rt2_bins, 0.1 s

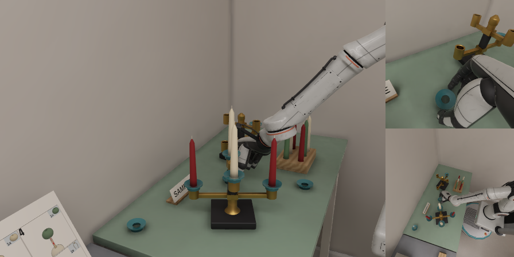R 665 93 30, 34 26 -91, 59 -81 -1, 36, tips 21 26 176, 21 106 178, 9 62 105, -14 57 94, -31 56 85. Base. Camera 112 1088 627, 55 -76 -34, -82 -58 -3

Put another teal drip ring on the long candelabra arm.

0 128 128 127 128 128 128 209 128 125 128 128 130 128 128 128 128 128 128 128 128 128 128 128 128 128
